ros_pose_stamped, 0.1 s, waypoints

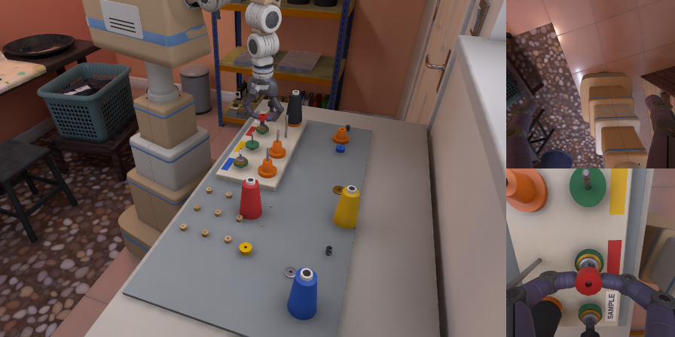R -72 -528 935, 1 0 -100, -20 98 0, 20, tips 0 -21 129, 0 16 130. L 454 134 1057, 0 0 -100, 0 -100 0, 126, tips 0 75 146, 0 -74 147. Base. Camera -893 -1055 1480, 66 45 -60, 56 -83 0
right_pose: {position: {x: -0.0716, y: -0.5276, z: 0.9351}, orientation: {x: -0.100, y: 0.995, z: -0.001, w: 0.003}}
right_gripper: {position: 0.0201}
right_thumb: {thumb_x: 0.0000, thumb_y: -0.0207, thumb_z: 0.1294}
right_index: {index_x: 0.0000, index_y: 0.0161, index_z: 0.1300}
left_pose: {position: {x: 0.4541, y: 0.1338, z: 1.0570}, orientation: {x: -1.000, y: 0.002, z: -0.002, w: 0.001}}
left_gripper: {position: 0.1261}
left_thumb: {thumb_x: 0.0000, thumb_y: 0.0746, thumb_z: 0.1460}
left_index: {index_x: 0.0000, index_y: -0.0741, index_z: 0.1465}
base: {forward: 0.0000, left: 0.0000, turn_left: 0.000}

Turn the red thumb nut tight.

right_pose: {position: {x: -0.0692, y: -0.5283, z: 0.9351}, orientation: {x: 0.126, y: 0.992, z: -0.001, w: 0.002}}
right_gripper: {position: 0.0058}
right_thumb: {thumb_x: 0.0000, thumb_y: -0.0108, thumb_z: 0.1240}
right_index: {index_x: 0.0000, index_y: -0.0016, index_z: 0.1200}
left_pose: {position: {x: 0.4544, y: 0.1340, z: 1.0569}, orientation: {x: -1.000, y: 0.002, z: -0.002, w: 0.000}}
base: {forward: 0.0001, left: -0.0003, turn_left: 0.000}
